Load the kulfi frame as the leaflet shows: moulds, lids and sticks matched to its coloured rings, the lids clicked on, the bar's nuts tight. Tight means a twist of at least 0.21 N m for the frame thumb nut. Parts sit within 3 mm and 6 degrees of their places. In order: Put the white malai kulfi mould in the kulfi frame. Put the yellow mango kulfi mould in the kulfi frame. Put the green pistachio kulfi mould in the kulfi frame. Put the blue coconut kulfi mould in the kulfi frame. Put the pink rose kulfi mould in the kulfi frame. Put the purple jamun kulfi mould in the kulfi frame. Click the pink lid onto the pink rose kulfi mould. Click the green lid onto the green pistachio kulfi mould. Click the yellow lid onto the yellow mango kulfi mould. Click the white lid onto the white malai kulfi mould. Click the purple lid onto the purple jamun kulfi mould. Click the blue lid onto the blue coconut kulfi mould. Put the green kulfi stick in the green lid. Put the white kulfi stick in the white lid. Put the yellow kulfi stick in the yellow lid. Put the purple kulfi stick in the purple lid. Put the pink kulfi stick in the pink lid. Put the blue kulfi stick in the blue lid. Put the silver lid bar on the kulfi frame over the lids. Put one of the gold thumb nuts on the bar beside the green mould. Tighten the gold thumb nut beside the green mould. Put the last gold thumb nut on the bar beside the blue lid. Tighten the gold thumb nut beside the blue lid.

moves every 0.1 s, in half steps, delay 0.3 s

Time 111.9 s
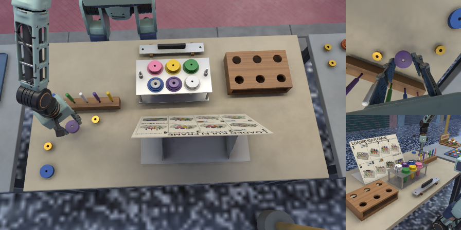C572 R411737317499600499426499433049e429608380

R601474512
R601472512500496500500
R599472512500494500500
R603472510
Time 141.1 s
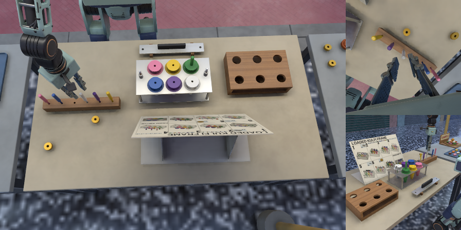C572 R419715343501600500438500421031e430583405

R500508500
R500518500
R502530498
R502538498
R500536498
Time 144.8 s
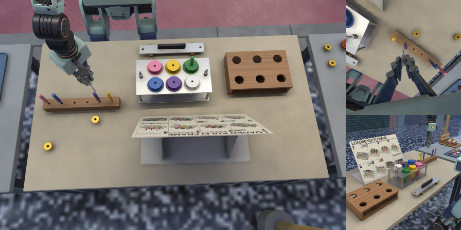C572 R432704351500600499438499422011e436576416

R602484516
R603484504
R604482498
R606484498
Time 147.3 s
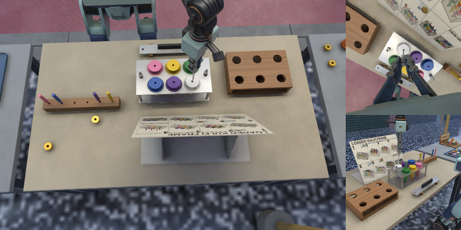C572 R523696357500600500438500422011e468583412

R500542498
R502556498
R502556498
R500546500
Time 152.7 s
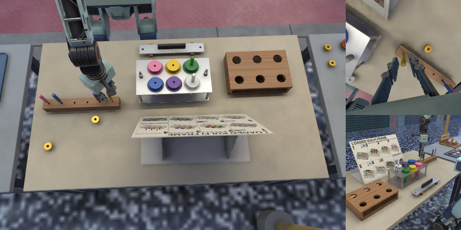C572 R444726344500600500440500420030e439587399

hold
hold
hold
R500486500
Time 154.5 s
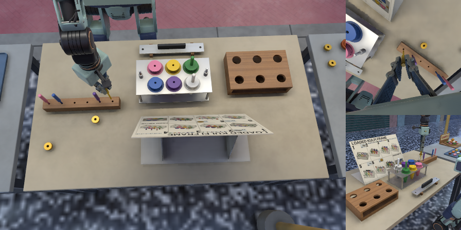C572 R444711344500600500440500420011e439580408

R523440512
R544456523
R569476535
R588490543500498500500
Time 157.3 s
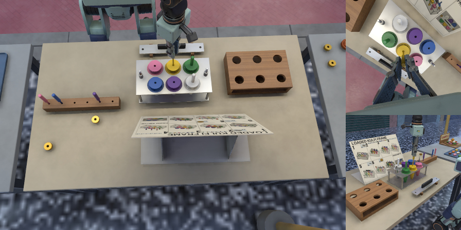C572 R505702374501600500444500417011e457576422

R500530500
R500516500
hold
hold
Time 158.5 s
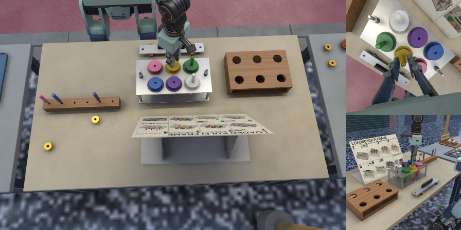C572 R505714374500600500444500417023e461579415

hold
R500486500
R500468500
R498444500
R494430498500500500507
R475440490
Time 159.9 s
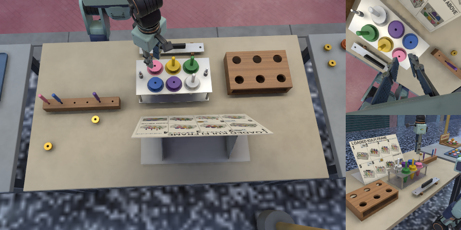C572 R485701365500600500445500417031e450574424

R402526460
R402524460
R404526459498498500500
R406524459
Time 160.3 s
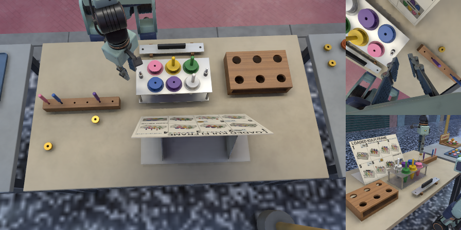C572 R460708355501600501446501416031e442576416

R413522463
R434516471
R459510483
R481504493
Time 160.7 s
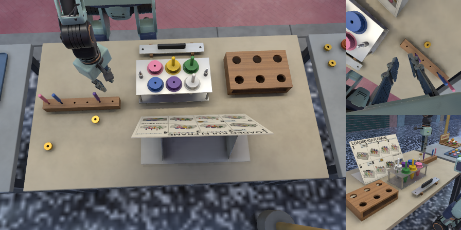C572 R442712348501600500447501415031e436580410

hold
hold
hold
hold
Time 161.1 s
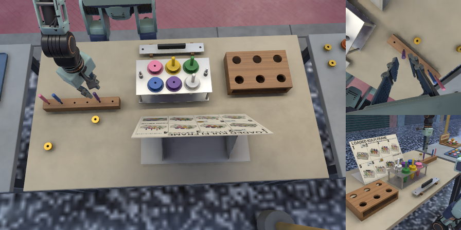C572 R431715344501600500447500415031e432582406

R500508500500498500500
R502518498
R502530498
R500538500
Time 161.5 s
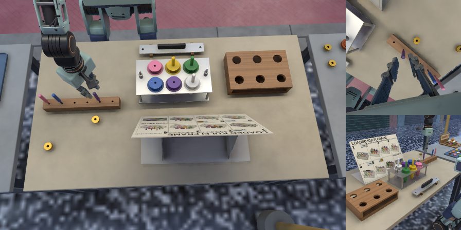C572 R431715344501600500447500415031e432582406

R500538500
R502532500
R502520500
R500512500
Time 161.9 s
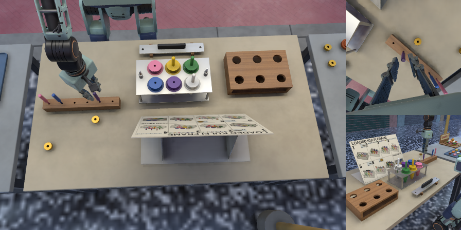C572 R431722344501600500448500415031e431586401

R500506500
hold
R500500500
R500500500500500502476
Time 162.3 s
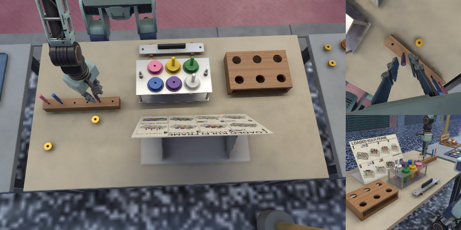C572 R432726343501600500448500415031e431587399

hold
R500500500500500500500
hold
hold
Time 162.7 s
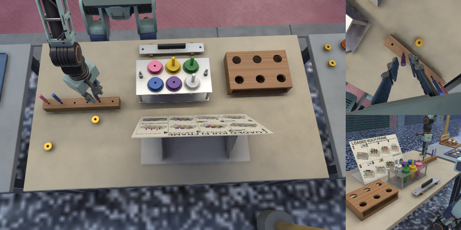C572 R432727343500600500448500415030e431587399

hold
hold
hold
R500486500
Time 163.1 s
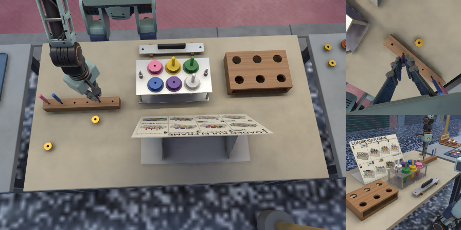C572 R432727343500600500448500415012e431587399

R500470500
R500450500
R500438500
R500444500
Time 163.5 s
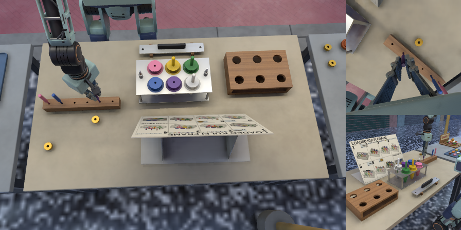C572 R432724343500600500448500415011e431587400

R500464500
R500482500
hold
hold
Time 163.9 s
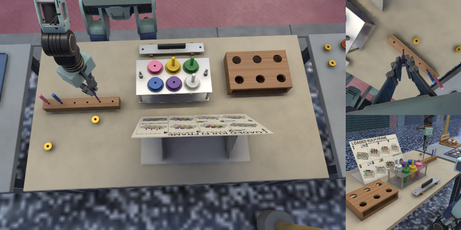C572 R432713343500600499448500415011e432582407

hold
R514498499
R534494495
R561486491
R583482489500502500500
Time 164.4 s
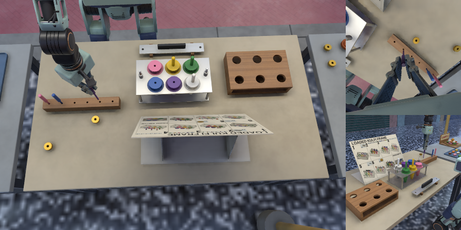C572 R432711343500600500448500415011e432581408

R597478486
R603478486
R605478486
R603478488
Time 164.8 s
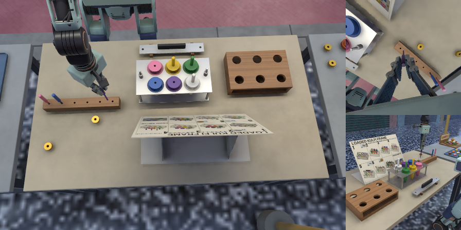C572 R444709342500600500447500415011e437580408

R603478488500502498500
R602480490
R594480497
R581482510500500500500
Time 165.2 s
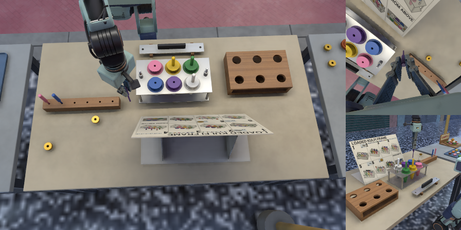C572 R467704339500600500447500415011e446581407

R566484529
R553486542
R546486552500502498500
R542486553
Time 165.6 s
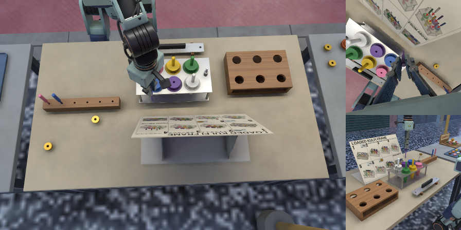C572 R488699338500600500446500416011e453583406

R540488549
R538490545
R529492536
R520494522
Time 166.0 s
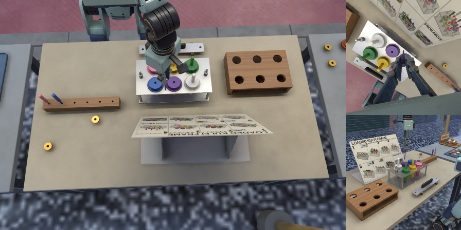C572 R500696350501600500445500416011e457579413

R509498511
hold
R500500500
hold
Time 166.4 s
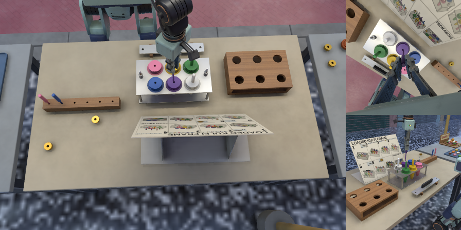C572 R505694356501600500445500416011e458578416

hold
R500504498
R500508496500502502500
R500514496
R500520498
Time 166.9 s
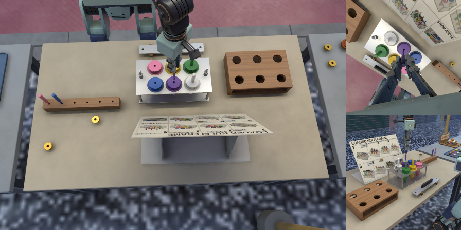C572 R506694357501600500445501416011e458578416

R500524500
R500530500
R502544498
R502554498
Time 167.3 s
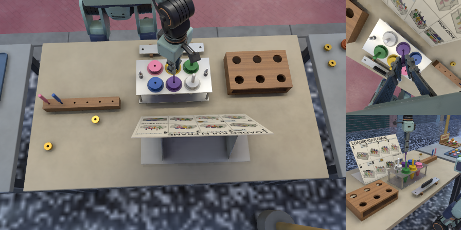C572 R506698356500600500444500417011e459580413

R500556498
R500546500
R500532500
R500518500
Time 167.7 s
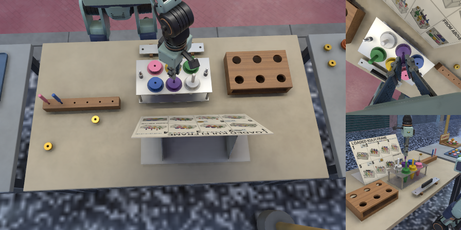C572 R506708356500600501444500417011e462583408

hold
hold
R500504500500500500514
R500504500500500500512
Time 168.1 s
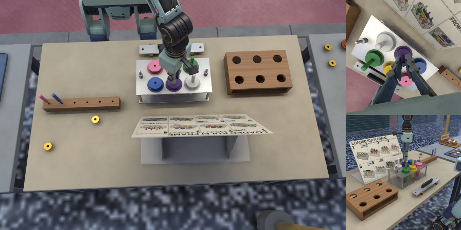C572 R506714356500600500444500417011e463585406

hold
hold
hold
hold
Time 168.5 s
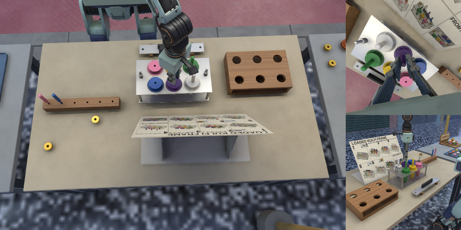C572 R506714356500600500444500417020e463585406

R500486500
R500470500
R500446500
R494428500500500500507
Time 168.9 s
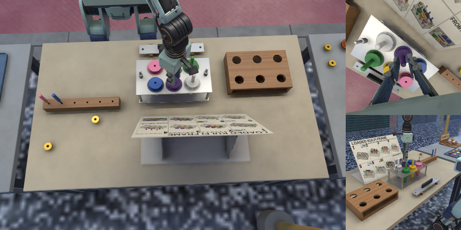C572 R506713356500600500444500417023e463585407

R476436498
R453456494500502500500
R425486490
R405506488500504500500
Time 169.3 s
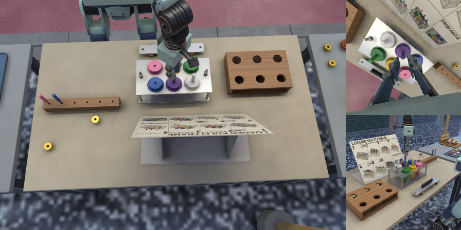C572 R504700356500600500444500417031e458580413

R397514488
R395516488502504500500
R397516486500504502500
R397516486500504502500
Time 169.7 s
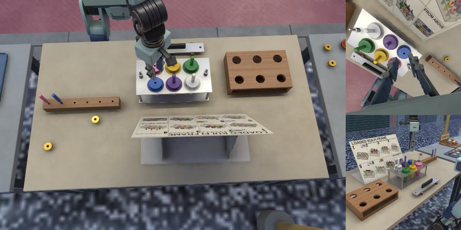C572 R487699354500600499442500418031e453577416

R395516488500504502500
R397516488500506500500
R397516486
R397514486500504502500
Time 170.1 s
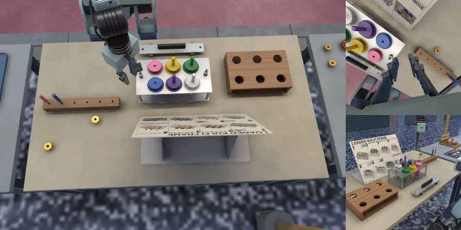C572 R461703351500600500440500420030e444576417

R397514488500504502500
R395516488500504500500
R395516486500504500500
R397514486500504502500
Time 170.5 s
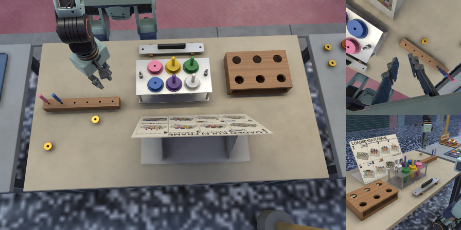C572 R441706348500600500438500422031e439577415

R397516486500504502500
R397516486498506502500
R393516486
R399514488500504500500
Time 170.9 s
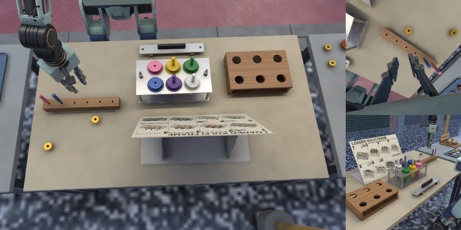C572 R418709346500600500435501424031e430580411

R403514488500504500500
R407514487498504502500
R429510492
R457506495
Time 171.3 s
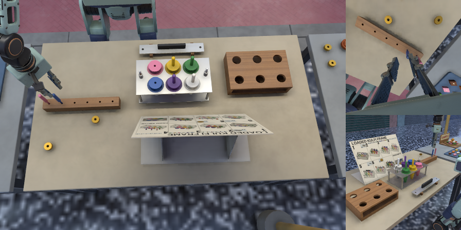C572 R395713343501600501433501426031e420585406

R482502497
hold
R500500498500502500500
hold
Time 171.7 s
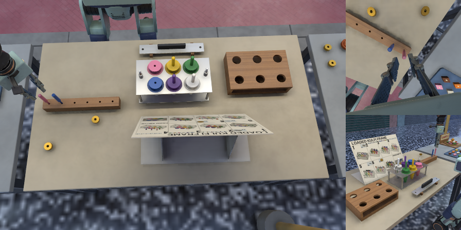C572 R381715342500600500432500427031e412589404

hold
hold
hold
R502500500
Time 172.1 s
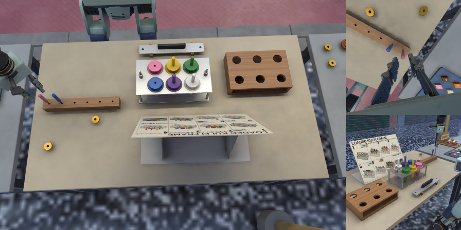C572 R381715341500600500431500428031e412589403

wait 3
R500508500
R500518502
R500530502
R500538500
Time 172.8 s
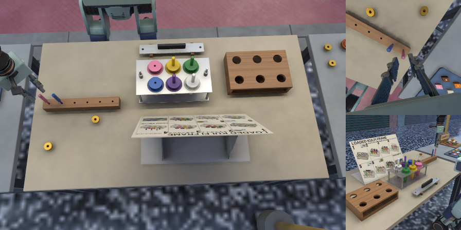C572 R381715341500600500431500428031e412589403

R500538500
R500532500
R500522500
R500514500
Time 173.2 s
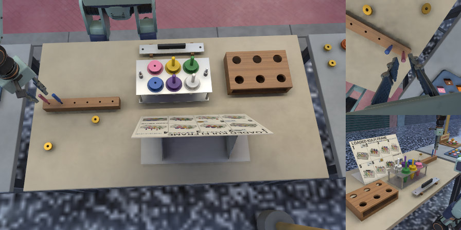C572 R381722341500600500431500428031e411592401

hold
hold
R500500500500500500476
R500500500
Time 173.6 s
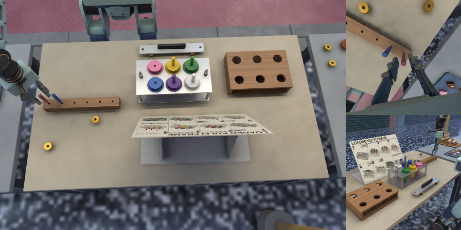C572 R381726342500600500431500428031e409594399

hold
hold
hold
hold
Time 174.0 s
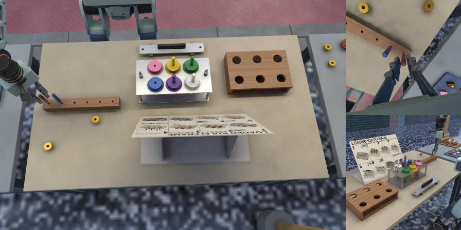C572 R381726342500600500431500428013e409595398

hold
hold
R500488500
R500472500
R500450502
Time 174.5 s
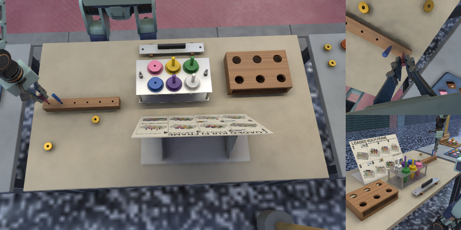C572 R381726342500600500431500428011e409595398

R500436502
R500442500
R500462500
R500484500
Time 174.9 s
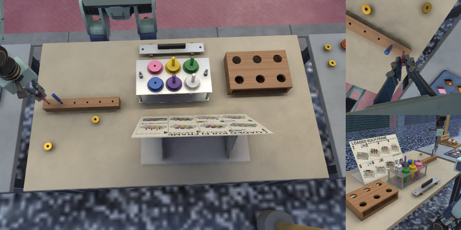C572 R381720342500600500431500428011e411592401

hold
hold
hold
hold
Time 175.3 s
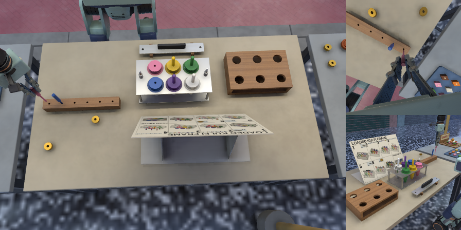C572 R381711342500600500431500428011e413588405

R513498509
R530496520
R553490536
R574488552500498500500
R585486561
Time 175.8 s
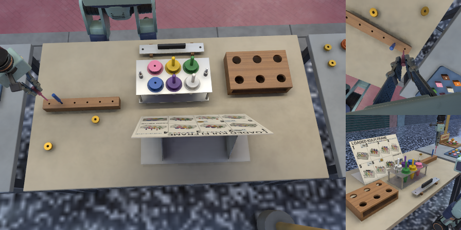C572 R383711343500600500431500428011e413587406

R591486563
R589486559
R588488553
R581488540
